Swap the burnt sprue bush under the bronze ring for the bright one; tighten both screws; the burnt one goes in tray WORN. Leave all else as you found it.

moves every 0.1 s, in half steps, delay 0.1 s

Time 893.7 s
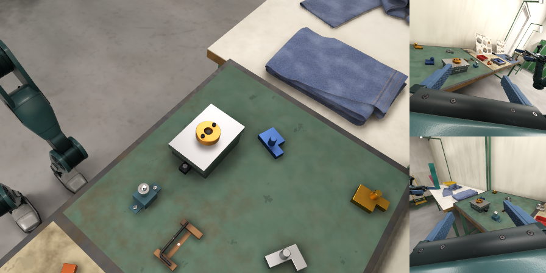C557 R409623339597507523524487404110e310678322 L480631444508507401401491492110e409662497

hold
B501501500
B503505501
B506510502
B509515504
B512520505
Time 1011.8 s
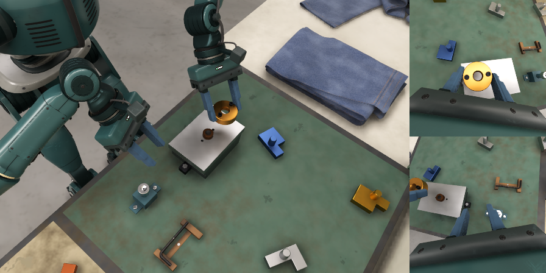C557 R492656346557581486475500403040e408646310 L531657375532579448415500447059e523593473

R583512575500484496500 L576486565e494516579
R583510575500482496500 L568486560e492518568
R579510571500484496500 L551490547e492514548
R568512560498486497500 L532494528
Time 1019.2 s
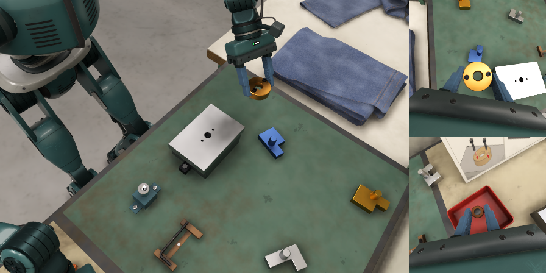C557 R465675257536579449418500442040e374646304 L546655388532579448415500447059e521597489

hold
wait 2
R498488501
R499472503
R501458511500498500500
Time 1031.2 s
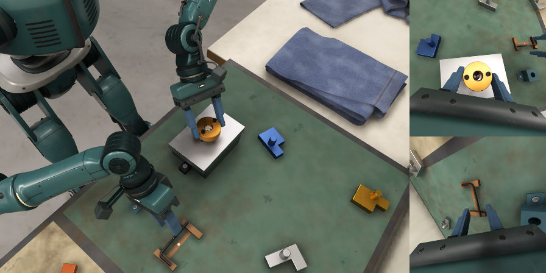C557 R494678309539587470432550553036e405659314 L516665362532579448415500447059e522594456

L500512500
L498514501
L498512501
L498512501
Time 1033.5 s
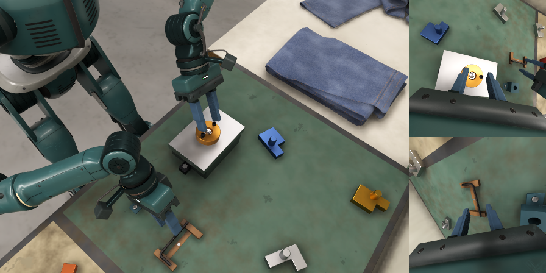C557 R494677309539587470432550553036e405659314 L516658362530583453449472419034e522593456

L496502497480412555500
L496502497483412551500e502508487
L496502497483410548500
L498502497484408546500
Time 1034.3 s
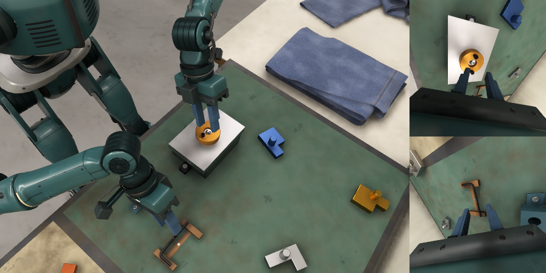C557 R494677309539587470432550553036e405659314 L514659361521592467584466458034e522597450

L499502498489404538500
L497500499493402536500
L497502499493400536500
L496502497493400532500e492494482
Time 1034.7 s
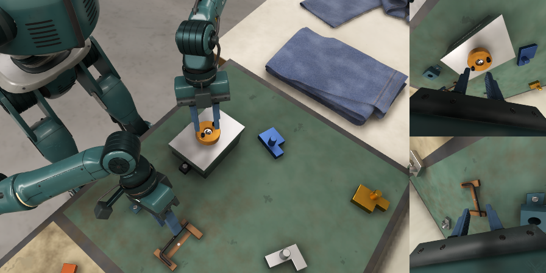C557 R494677309539587470432550553036e405659314 L514659361515596475593495537034e521597447

L496500497496400530500
L496500497497400527500
L499502498497400527500e492494482
L499502498498398524500
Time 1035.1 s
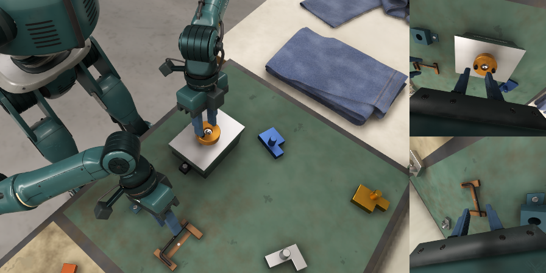C557 R494677309539587470432550553036e405659314 L513660360511598482550510586034e519595443

L496500497501398522500
L496500497502398520500e488492479
L497500499503396517500
L497500499504396516500
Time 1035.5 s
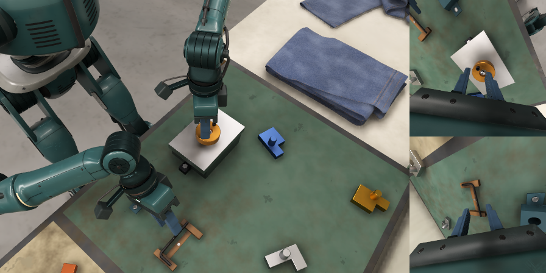C557 R494677309539587470432550553036e405659314 L512660360506599491466510594034e517594438

L497502499504398516500e487488480
L498502497504404511500
L498498497507414508500
L497500499506436506500
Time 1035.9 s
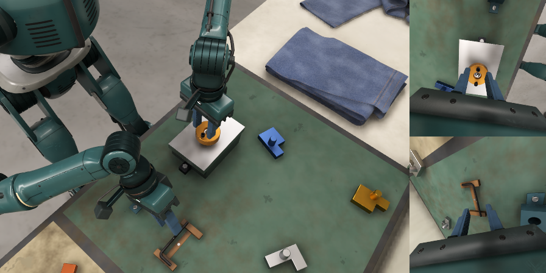C557 R494677309539587470432550553036e405659314 L512660359501600498415502552034e514592434

L500500500504466503500
L500500500500486500500
L500500500500496500500
hold
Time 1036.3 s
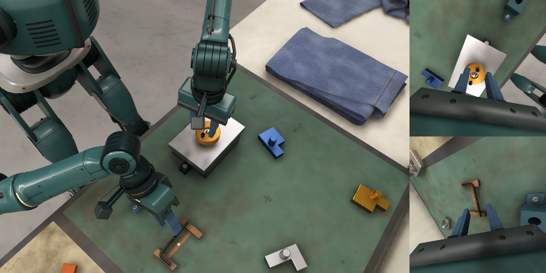C557 R494677309539587470432550553036e405659314 L512660359500600499410501543034e513592434

hold
hold
L499506498500498500483
L499514498500494500500
L500520500500492500500
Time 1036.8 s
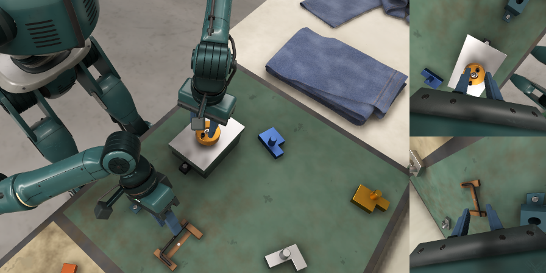C557 R494677309539587470432550553036e405659314 L512662359500600499409501540018e514592433

L500524500500492500500
L500522500500490500500
L500516500500492500500
L500508500500496500500
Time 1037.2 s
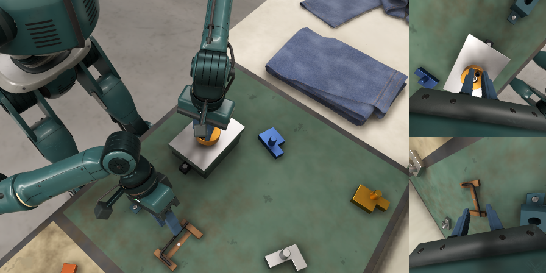C557 R494677309539587470432550553036e405659314 L512666359500600499406501535017e514594432

L500502500500498500500
hold
L500500500500500500483
hold
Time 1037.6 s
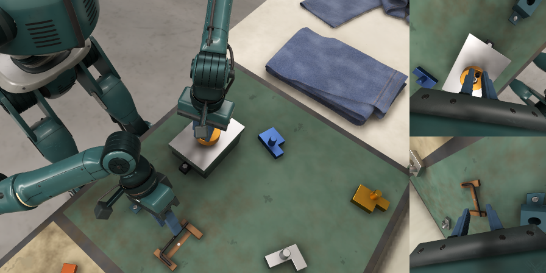C557 R494677309539587470432550553036e405659314 L512666359500600499406501534016e514594432

hold
hold
hold
hold
L498500501500550500500e503504501
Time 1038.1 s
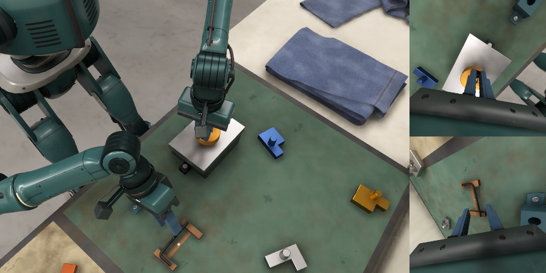C557 R494677309539587470432550553036e405659314 L512666359500600499408501538008e514594432

L498500501500600500500
L498500501500620500500
L500500500500620500500e508518502
L499498498500622500500
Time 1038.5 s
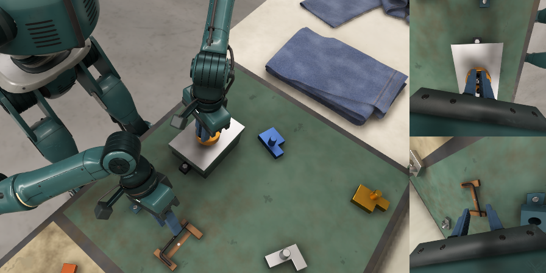C557 R494678309539587470432550553036e405659314 L512666359500600499470501595008e516598433

L499498498500622500500
L499498498500620500500e505514502
L499498498499620498500
L499498498499620498500
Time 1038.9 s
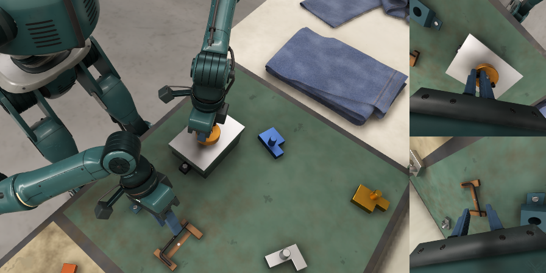C557 R494677309539587470432550553036e405659314 L512666359501600499546501589008e517601434

L499498498500622500500e503512498
L499498498500622500500
L499498498499620498500
L499498498499622498500e503510501
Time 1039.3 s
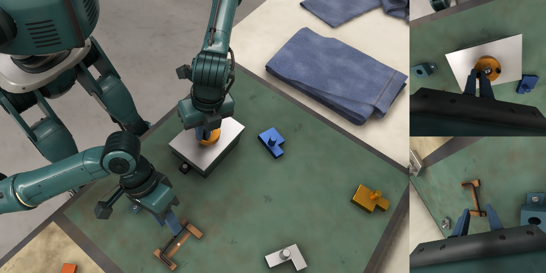C557 R495677309539587470432550553036e405659314 L512666359500600499600500508008e519605434

L499498498502622499500
L499498498502620499500
L499498498499620498500e503508501
L499498498497620499500
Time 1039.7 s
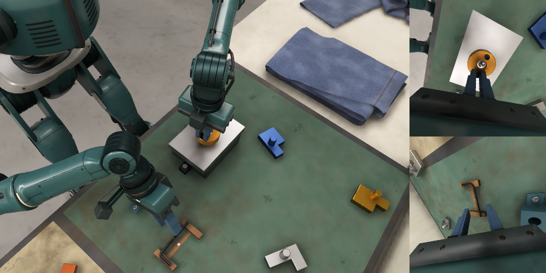C557 R495677309539587470432550553036e405659314 L512666359501600499569499428008e519607434

L499498498500622500500
L499498498500622500500e502508499
L497496499500622500500
L497496499499622498500
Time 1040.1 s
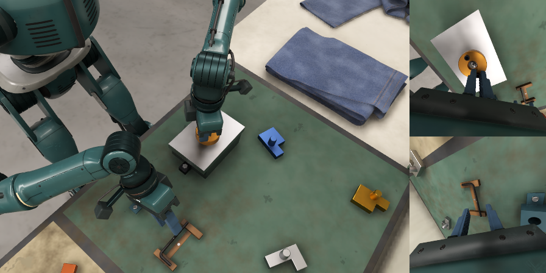C557 R495677309539587470432550553036e405659314 L512666359500600499498499400008e519609434

L497496499499622498500e501506497
L497496499500622500500
L499496498500622500500e500502500
L499496498500622500500
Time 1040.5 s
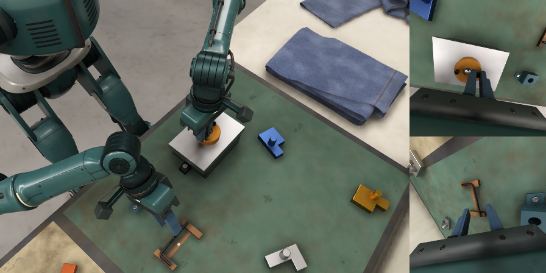C557 R495678309539587470432550553036e405659314 L512666359500600499414500449008e520611434

L499496498499612498510
L499496498500572500508
L498500501
L500502500500504500500
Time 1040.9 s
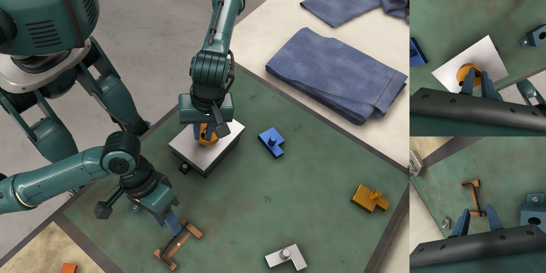C557 R494677309540587470432550553036e405659314 L511666359500600499400500490016e520612434

L500502500500492500500
L500500500500450500500e499492503
L500500500500404500500
L500500500498382501500e499490498
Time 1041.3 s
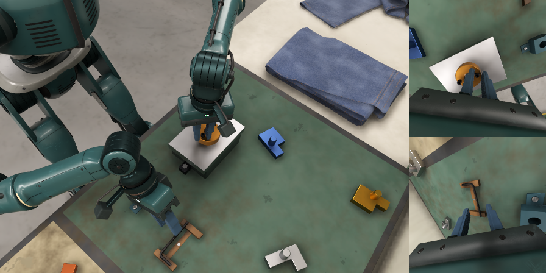C557 R494677309539587470432550553036e405659314 L511666359501600499410500456016e520611434

L500500500498378501500
L501500502500378500500
L501500502501380502500e497488499
L500500500499380503500
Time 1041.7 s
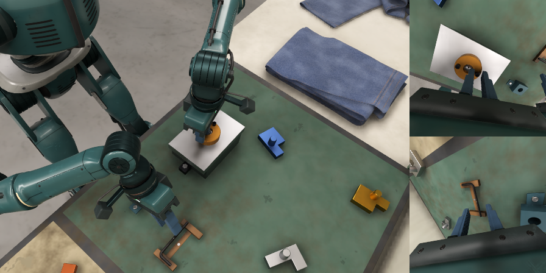C557 R494678309539587470432550553036e405659314 L512666359500600499489499401016e519609434

L500500500498380501500
L500500500500378500500e497490499
L500500500500378500500
L499500498501378502500e495488496
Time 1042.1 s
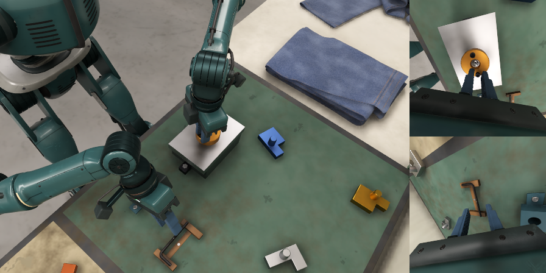C557 R494677309539587470432550553036e405659314 L511666359501600499571498430016e519608434

L500502500499378503500
L500500500498378501500e497486499
L501500502500380500500
L500498500500380500500
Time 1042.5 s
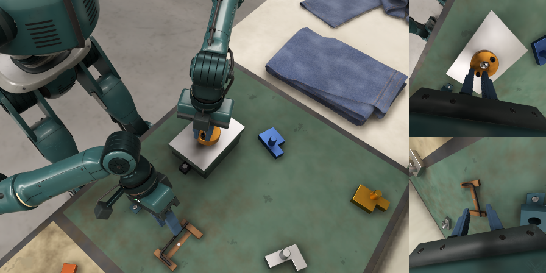C557 R494677309540587470432550553036e405659314 L512666359501600499599499512016e518605434

L500500500501378502500e495486498
L500500500499378503500
L500500500498378501500
L500500500500378500500e495484498
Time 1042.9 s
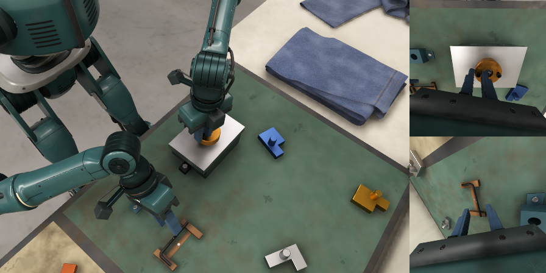C557 R494677309539587470432550553036e405659314 L512666359500600499552501585016e518603434

L500500500500380500500
L500500500498378501500e493478499
L501500502498380501500
L500498500500380500500
